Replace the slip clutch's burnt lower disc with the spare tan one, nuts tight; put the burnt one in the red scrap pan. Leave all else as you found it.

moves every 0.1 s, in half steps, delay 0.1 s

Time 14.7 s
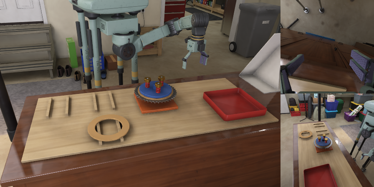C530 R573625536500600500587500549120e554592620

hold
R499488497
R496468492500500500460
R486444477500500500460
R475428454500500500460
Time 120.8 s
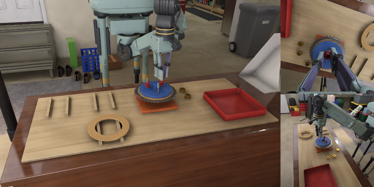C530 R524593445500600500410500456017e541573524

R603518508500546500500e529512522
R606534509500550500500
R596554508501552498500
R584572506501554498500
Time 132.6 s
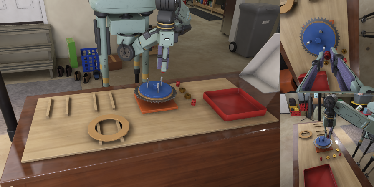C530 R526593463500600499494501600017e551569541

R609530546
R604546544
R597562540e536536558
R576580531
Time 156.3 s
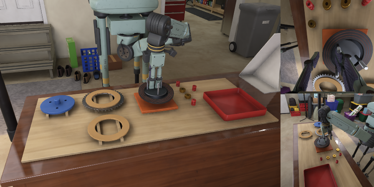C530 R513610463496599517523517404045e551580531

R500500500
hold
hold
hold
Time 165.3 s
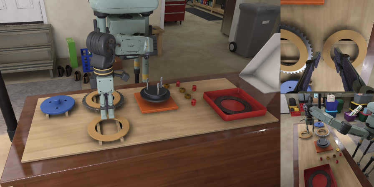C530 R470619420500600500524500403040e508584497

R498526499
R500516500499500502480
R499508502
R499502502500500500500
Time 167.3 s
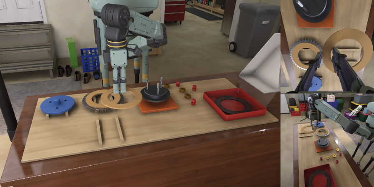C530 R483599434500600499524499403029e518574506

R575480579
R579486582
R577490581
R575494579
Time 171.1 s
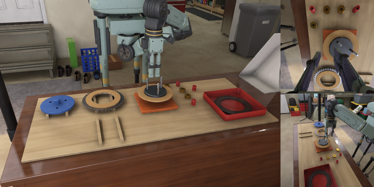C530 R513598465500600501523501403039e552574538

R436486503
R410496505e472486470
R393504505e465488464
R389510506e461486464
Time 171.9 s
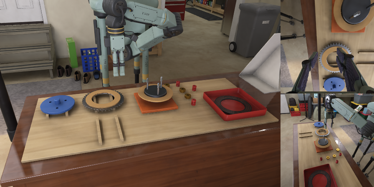C530 R474599467501600500523500403054e538567526

R419564503e472512464
R444570503e486520472
R468564502e497522482
R487546502e505518491
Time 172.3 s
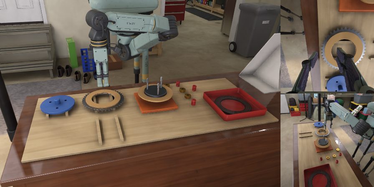C530 R459612468501600500523500403054e532569518

R498524499
hold
R500500500
hold
R500500500
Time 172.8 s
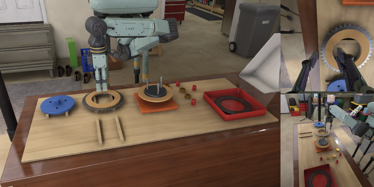C530 R458617468500600500523500403054e532571517

hold
R500510500
R500526500500498500500
R502532501
R500526500
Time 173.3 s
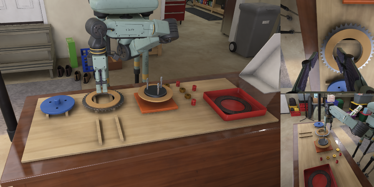C530 R458619468500600500524500403054e533572517

R500512500500500500476
R500504500
hold
hold
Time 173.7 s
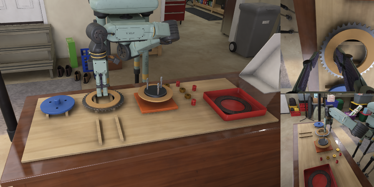C530 R458623468500600500524500403046e533573517

hold
hold
hold
hold
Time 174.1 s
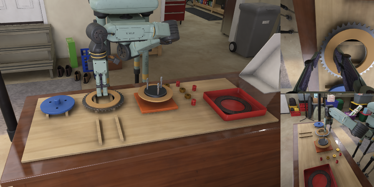C530 R458623468500600500524500403044e533573517

hold
hold
R500482500
R502462501
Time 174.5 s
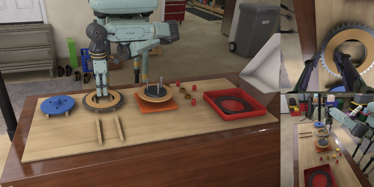C530 R458623468500600500524500403044e533573517

R506436500
R515418500
R536412499e507476523
R557418499
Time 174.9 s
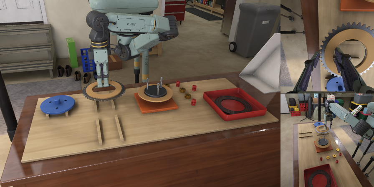C530 R461609468500600501524501403044e532569519

R580432499
R592448500
R601464499
R606476498
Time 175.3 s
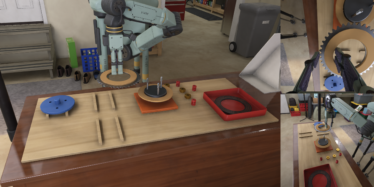C530 R478597468499600501524501403044e538566526

R608486499e546518540
R608492499496502499500
R597498500
R584500500499500497500
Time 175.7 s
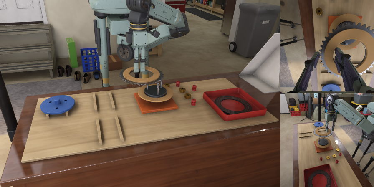C530 R500594468499600500523501403044e547570534

R563508501
R538520500
R518536497502500501500
R505544497508500502500
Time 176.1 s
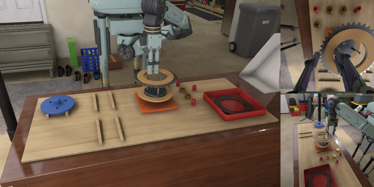C530 R512598468500600501524501403044e552573539

R501544498508500501500
R500534500506500500500
R500516500
hold
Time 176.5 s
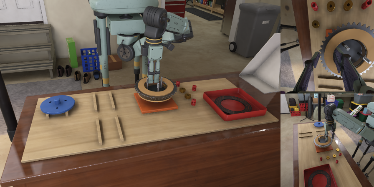C530 R512607468498600509524509403044e554577537

hold
hold
hold
R500498500496500499500
R500500500
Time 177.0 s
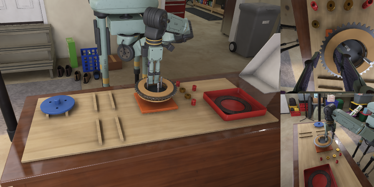C530 R512607468498600508524509403044e554577537

R500504500
R500506500e505512497
R500506500e505512497
R500506500e504508499
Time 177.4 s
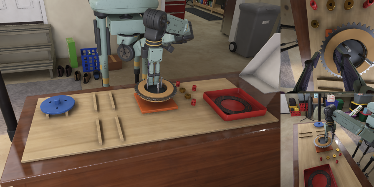C530 R512609468498600508524508403044e555578537

R500506500e503502503
Re501500503
R500498500
hold
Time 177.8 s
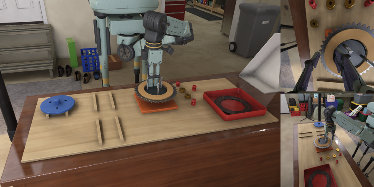C530 R512610468498600508524508403044e555580537

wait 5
R498500499500500500510
R498500499500500500508
hold
hold
hold
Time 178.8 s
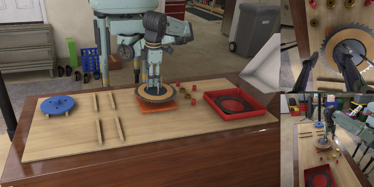C530 R512610467498600508524508403052e555580537

hold
R500478500496500501500
R500456500492500499500
R502440501490500497500
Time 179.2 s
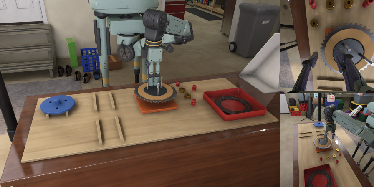C530 R512606467498600505524505403052e554578538

R498438499490502497477
R479452493492514499500
R456470488496530501500
R423486479500548500500
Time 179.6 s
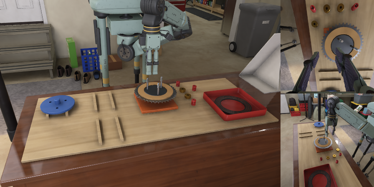C530 R509596467499600499517500401044e552573538

R397494473501562498500
R380500470501572498500
R376502468500574500500e430510418
R374502468499574502500e423514420
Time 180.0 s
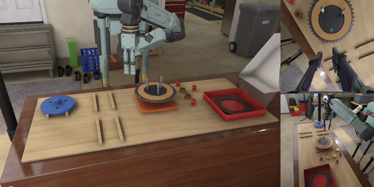C530 R488595461500600500471501404029e542573525

R376504466499572502500e416510429
R378506467497572501500e410508435
R378508469497574501500e404510440
R376512468498574499500
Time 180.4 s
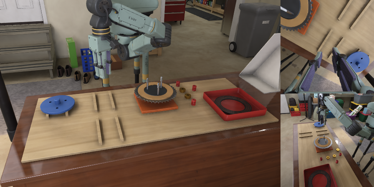C530 R462596454500600501426500433029e524575509

R376518468500574500500
R380524468499572502500
R382532468497572501500
R392544469497570501500
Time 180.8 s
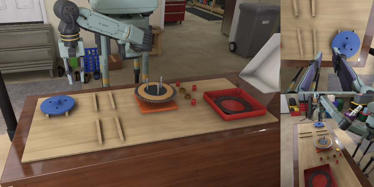C530 R436600447500600501402500481029e501577499

R407554474497566501500
R440556483497552501500
R471548491497536501500
R491530495497518501500
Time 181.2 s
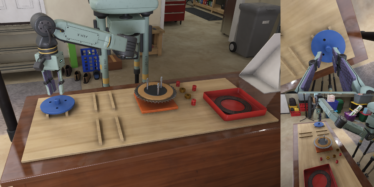C530 R419611442501600501403501524029e484583494

hold
hold
hold
hold
hold
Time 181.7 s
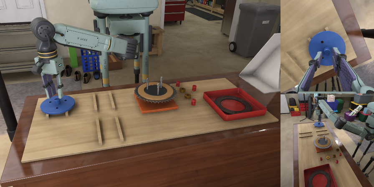C530 R418613442500600500404500528029e484585494

R501502498
hold
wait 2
R503510499
R503522499502502501500
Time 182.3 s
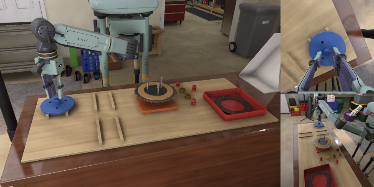C530 R418613442500600500404500528029e484585494

R501528498
R500526500
R499522502
R500516500500500500481
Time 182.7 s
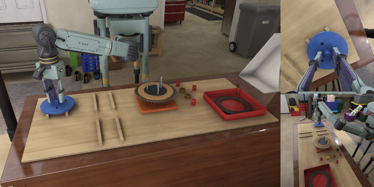C530 R418618441500600501404500529029e486588493

hold
R500502500
hold
hold
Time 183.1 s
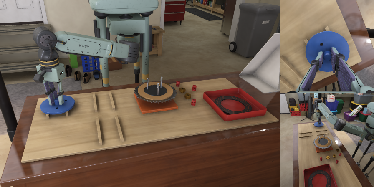C530 R418620441500600501404500529021e487589492

hold
hold
hold
hold
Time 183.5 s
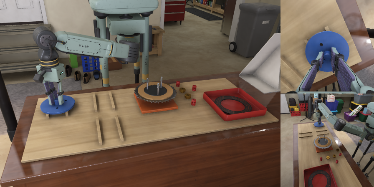C530 R418620441500600501404500529020e487589492

hold
R502478501
R508452501
R526426504
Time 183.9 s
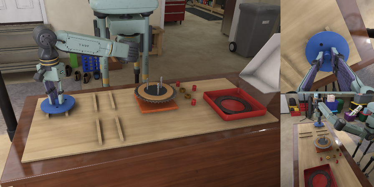C530 R419616441500600501404500529020e486586493

R553416506
R582424507
R604438510
R614454512
